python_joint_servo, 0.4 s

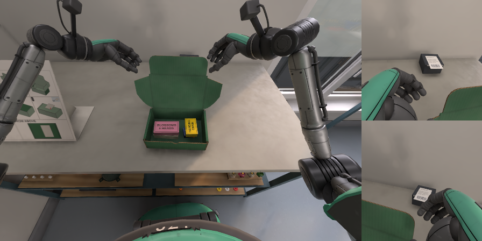R joints 34 33 -8 122 42 -80 48, 545 -160 1039, 23 53 -82, 97 -15 18, 41, tips 15 19 124, 21 75 125, 4 75 125, -12 75 122, -28 78 109. L joints 51 38 -27 98 73 -65 43, 584 97 1021, -9 -74 -67, -99 10 3, 41, tips 15 -18 124, 21 -75 126, 4 -75 125, -13 -76 122, -28 -78 110. Torso joints 240. Base. Head -6 46. Camera 135 -9 1283, 60 -7 -80, -10 -99 1
right.servo_j([0.595, 0.569, -0.142, 2.133, 0.733, -1.388, 0.845])
right.gripper.move(0.041)
right.move_thumb(0.015, 0.019, 0.124)
right.move_index(0.021, 0.075, 0.125)
right.move_middle(0.004, 0.075, 0.125)
right.move_ring(-0.012, 0.075, 0.122)
right.move_little(-0.028, 0.078, 0.109)
left.servo_j([0.887, 0.665, -0.479, 1.707, 1.281, -1.133, 0.744])
left.gripper.move(0.041)
left.move_thumb(0.015, -0.018, 0.124)
left.move_index(0.021, -0.075, 0.126)
left.move_middle(0.004, -0.075, 0.125)
left.move_ring(-0.013, -0.076, 0.122)
left.move_little(-0.028, -0.078, 0.110)
torso.move(0.240)
base.move(0.000, 0.000, 0.000)
head.move(-0.105, 0.798)

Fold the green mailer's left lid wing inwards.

right.servo_j([0.926, 0.393, -0.634, 2.051, 0.311, -1.638, 0.948])
right.gripper.move(0.033)
right.move_thumb(0.015, 0.023, 0.124)
right.move_index(0.021, 0.073, 0.125)
right.move_middle(0.004, 0.072, 0.125)
right.move_ring(-0.012, 0.071, 0.122)
right.move_little(-0.028, 0.073, 0.109)
left.servo_j([0.937, 0.472, -0.445, 1.195, 1.592, -1.252, 0.487])
left.move_index(0.021, -0.074, 0.126)
left.move_ring(-0.013, -0.077, 0.122)
left.move_little(-0.028, -0.077, 0.110)
head.move(-0.102, 0.798)
